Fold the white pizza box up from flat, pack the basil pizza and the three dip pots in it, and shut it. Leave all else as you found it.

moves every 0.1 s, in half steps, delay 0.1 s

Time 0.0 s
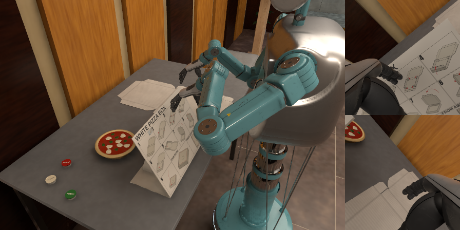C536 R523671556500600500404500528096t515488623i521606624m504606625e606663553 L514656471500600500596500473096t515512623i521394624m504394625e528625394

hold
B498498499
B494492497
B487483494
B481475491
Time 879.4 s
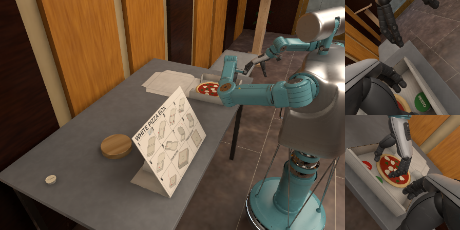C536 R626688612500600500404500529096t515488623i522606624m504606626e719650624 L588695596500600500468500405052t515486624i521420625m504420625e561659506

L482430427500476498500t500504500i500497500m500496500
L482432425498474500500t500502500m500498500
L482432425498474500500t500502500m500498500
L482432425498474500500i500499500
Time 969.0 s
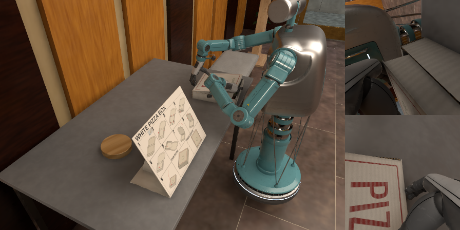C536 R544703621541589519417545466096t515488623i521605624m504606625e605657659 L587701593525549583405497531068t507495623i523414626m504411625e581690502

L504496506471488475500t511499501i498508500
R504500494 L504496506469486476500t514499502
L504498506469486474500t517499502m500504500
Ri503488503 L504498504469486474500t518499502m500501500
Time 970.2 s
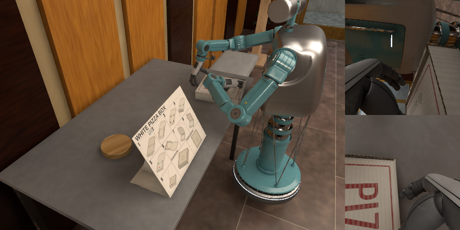C536 R544703621542589519419546464096t515488623i522599626m504606625e604656658 L589702593530570565406533508067t514494624i521413626m504413625e579689505

Ri499506498
R499476512500502500500 L500480498498504496500t506500500
R497442528500504500500 L498446492498506496500
R508426548500504500500 L489430487t501500500e472474499
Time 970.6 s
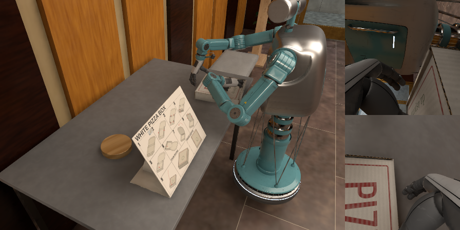C536 R544697624542589518418546465096t515488623i521605624m504606625e604654660 L589697593532570564407534509067t519494624i521413626m504412625e577688506

R527430561e517468561 L483440481500504500500t497500500e474472493
R542436570e528464577 L477450481t496500500
R546438574e534466576 L477454481
R548440574 L477458479
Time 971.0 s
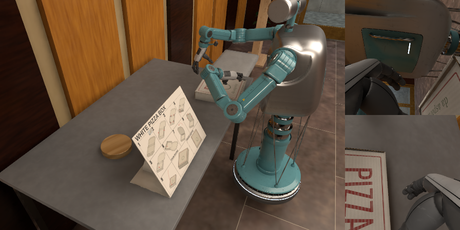C536 R551683638541589518418545466096t515488623i521605624m504606625e609647675 L585686588533570563407534511067t516494624i521413626m504412625e572682504

R548440572 L477458479
R533456552e528474543 L483470487
R513482523e513482519 L492488494
R502498504
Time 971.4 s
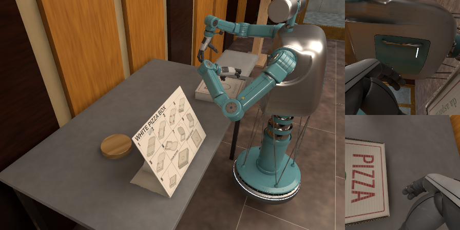C536 R558674649542589518418545466096t515488623i521605624m504606625e615643684 L582679585533570563407534511067t516494624i521413626m504412625e570679503

hold
hold
hold
hold
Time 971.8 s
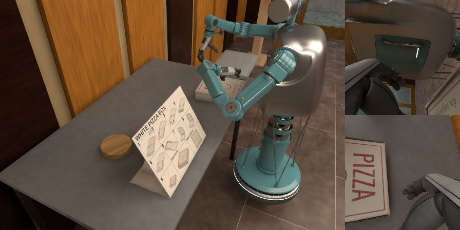C536 R558674649542589518418546466096t515488623i521605624m504606625e615643684 L581679585533570563407534511067t516494624i521413626m504412625e570679503

hold
hold
hold
hold
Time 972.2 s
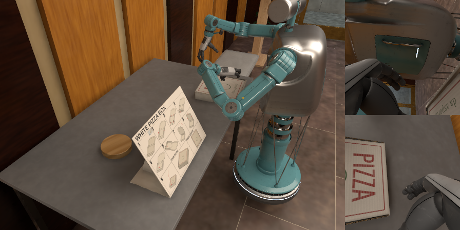C536 R558674649542589518418546466096t515488623i521605624m504606625e615643684 L581679585533570563407534511067t516494624i521413626m504412625e570679503

hold
hold
hold
hold
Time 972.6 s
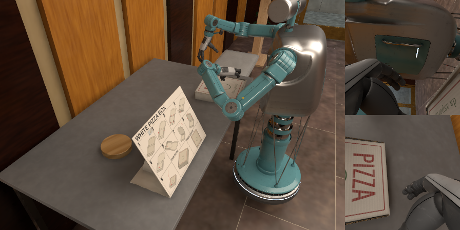C536 R558674649542589518418546466096t515488623i521605624m504606625e615643684 L581679585533570563407534511067t516494624i521413626m504412625e570679503

done
